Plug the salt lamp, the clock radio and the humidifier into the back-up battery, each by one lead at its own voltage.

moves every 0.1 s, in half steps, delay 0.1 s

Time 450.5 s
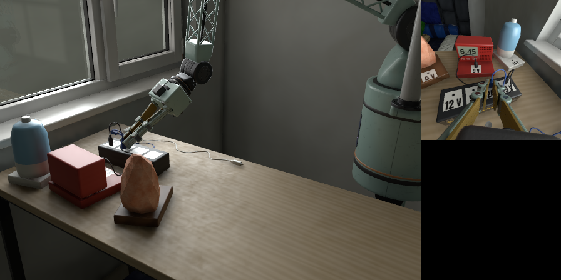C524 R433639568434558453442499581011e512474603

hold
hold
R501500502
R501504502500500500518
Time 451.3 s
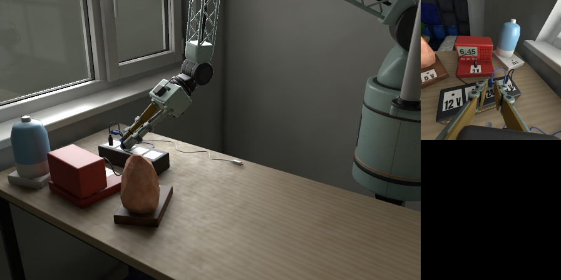C524 R433639569434558453442500581029e512475603

hold
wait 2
R511494507499500498500
R523482518499502498500
R534468539501510496500
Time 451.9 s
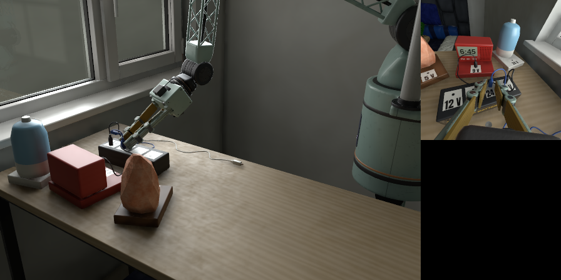C524 R433639569434558453442500581030e513474604

R534460556501518496500
R517460581504532494500
R494470601507546496500
R470486603509554495500
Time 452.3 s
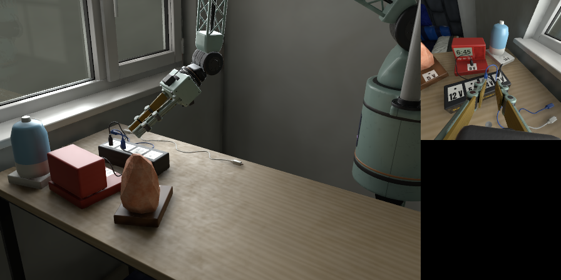C524 R439631583428560465457501590030e520462607

R453498603511558496500
R440506597512560498500
R437510593511560501500
R439516586508560499500
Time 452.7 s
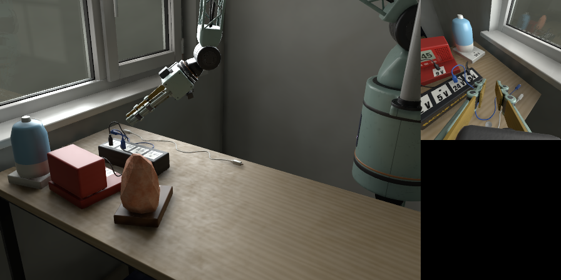C524 R429630604422563496493497600030e518463601

R439518580506560500500
R442520571505558502500
R449526562501556504500
R460530550499550503500
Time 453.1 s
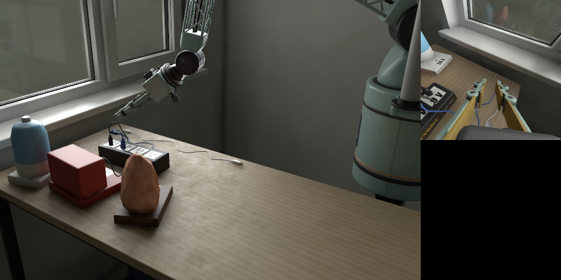C524 R418634619425563522526497597030e514468595

R473528532498542501500
R485526518498530501500
R493518504501520502500
R499512503
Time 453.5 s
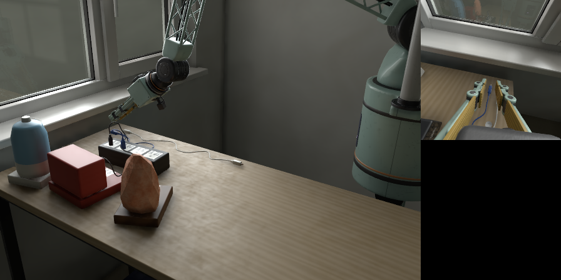C524 R412640627434564539551500586030e509475589

R497504499502504499500
hold
hold
hold
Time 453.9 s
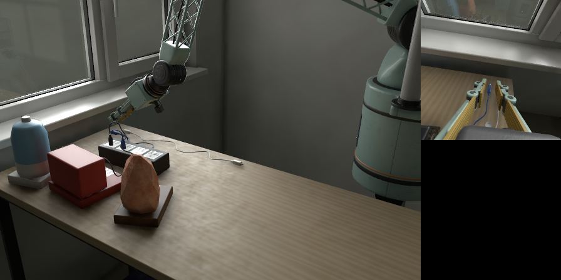C524 R411641627435563542555500584030e508477587

R495516504500502500500
R492532507500502500495
R490546508500502500500
R492544507501502502500
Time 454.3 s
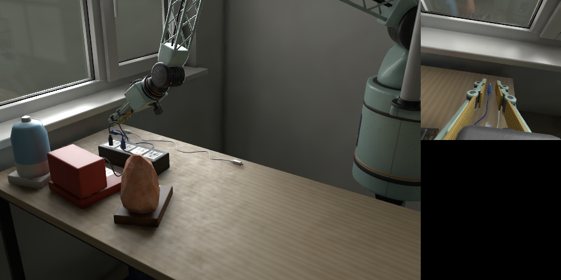C524 R411644627436564543556500583030e507480587

R495540504
R498534501
R497520499
R499512498
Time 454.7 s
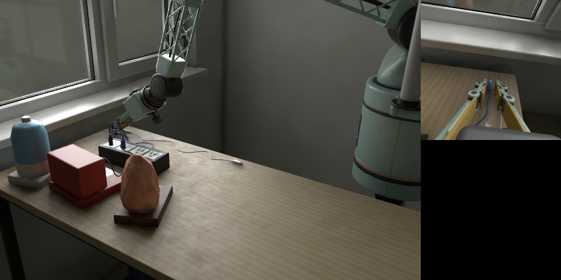C524 R409653628436563544557500582025e503489587

hold
R501506502500500500490
R501506502499500498490
R500506500499500498490
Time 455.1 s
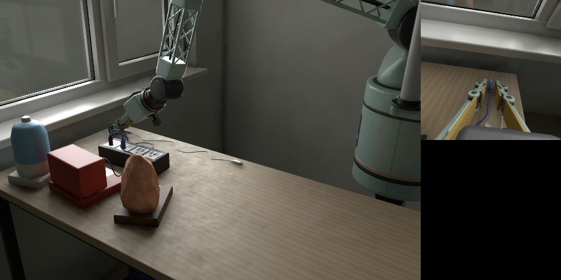C524 R409654628436563544557500582025e503490587

hold
R503504501500500500485
hold
hold
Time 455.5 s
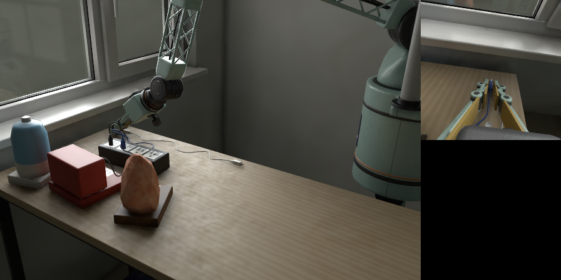C524 R409654628436563544557500582012e503490587

hold
hold
R500504500
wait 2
R499486498498500501500
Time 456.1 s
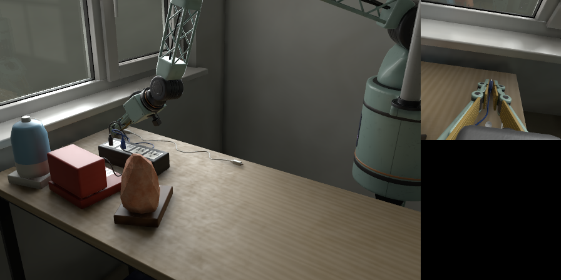C524 R409654628436563544557500582011e503490587

R496466495492504503500
R490446482480510503500
R483440468463518504500
R472442450451524506500
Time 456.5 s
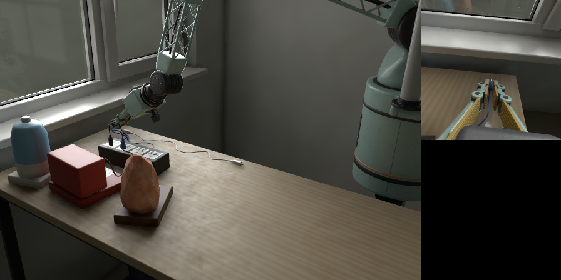C524 R408646626436565541560509579011e507480586

R464448436445526506500
R458458428442528503500
R455464422439528502500
R453468419439526502500
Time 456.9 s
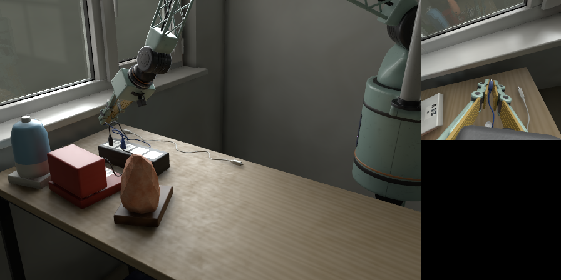C524 R402638615440574530573535559011e511472584

R453472419441524499500
R452474421442524497500
R449478424444524496500
R446478428447522493500
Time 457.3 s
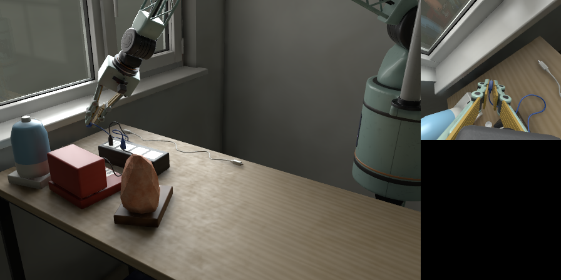C524 R393632596445583507582553521011e512469584

R446480430451520491500
R451484430449520488500
R449486424445524487500
R452492421442524484500
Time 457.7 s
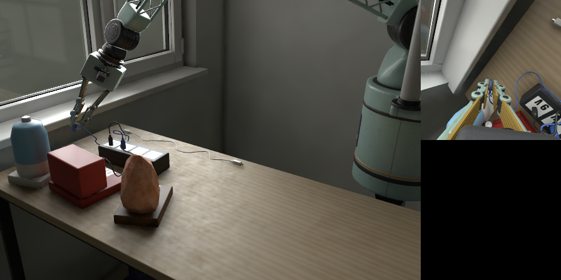C524 R385629583450586490587549493011e510473584

R455498422441524482500
R457504430443522481500
R465514442447520480500
R474522456454516482500
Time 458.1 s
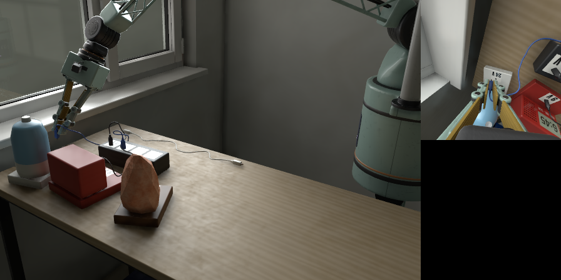C524 R375629566460585464588523458011e503490587

R484526472463512485500
R490526484473508490500
R496522495481506494500
R497518499488504496500
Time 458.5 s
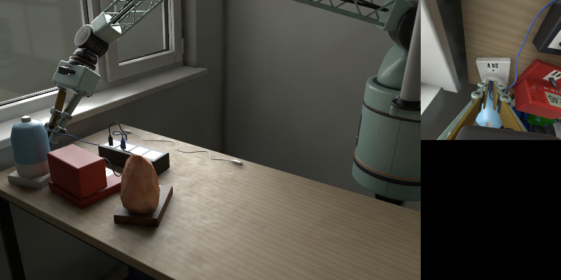C524 R372633561466580451586505448011e500502590

R500510500
hold
R500500500500502500500
R500500500
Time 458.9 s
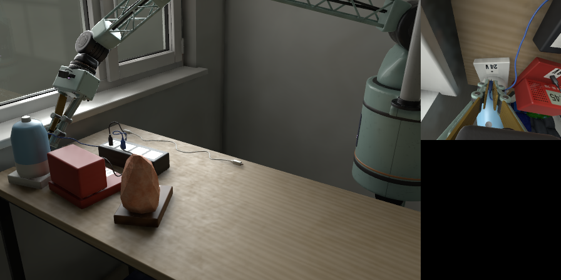C524 R372635561466578447585500447011e499506592

hold
hold
hold
R501510504
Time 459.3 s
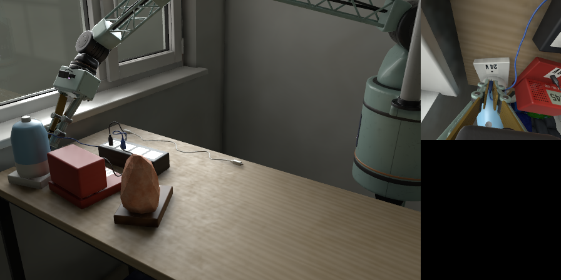C524 R372635561466578447584500446011e499506592

R504522507
R505532509
R504532505
R503528503
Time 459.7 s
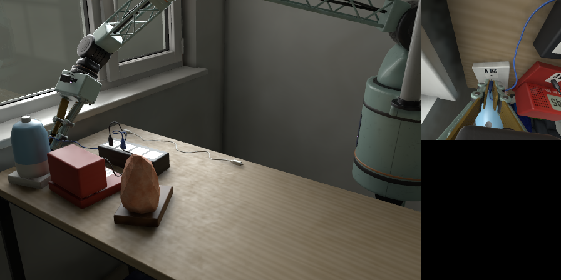C524 R373640562466578447584500446011e498508593

R500524500
R500520500
R500520500
R500524500
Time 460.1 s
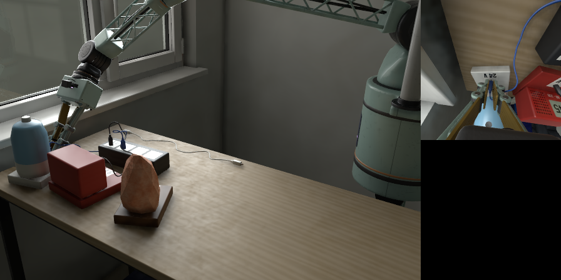C524 R373644562466577447584500446011e498512594

R500528500
hold
R502518499
hold
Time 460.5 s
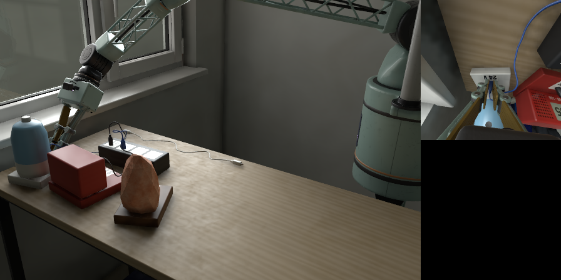C524 R373646562465577446584500446011e497513594

hold
R502506499
R502498499
R500494500
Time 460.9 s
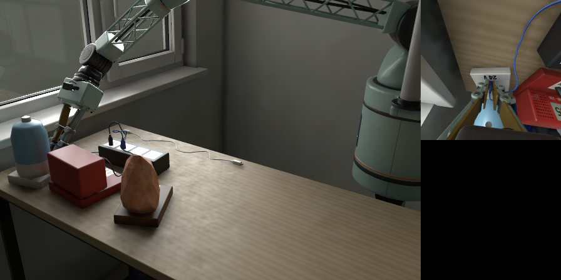C524 R373646562466577446584500446011e497513594

hold
hold
R501500502
R501504502498500501518
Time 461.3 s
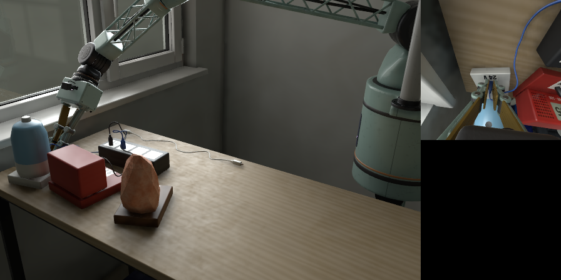C524 R373646562466578447584500446011e497513593

hold
hold
R500502500502500499500
hold
